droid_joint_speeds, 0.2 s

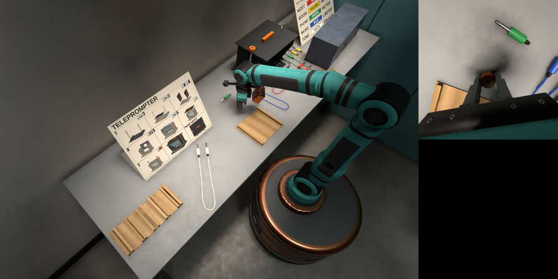R joints 9 -7 121 0 66 143, 545 -81 28, 0 0 -100, 46 -89 0, 31. Base. Camera 216 742 1058, 29 -46 -84, -85 -53 0

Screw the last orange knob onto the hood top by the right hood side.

[0.00, -0.03, -0.08, 0.00, 0.11, 0.00, 0.83, 0.000, 0.000, 0.00]
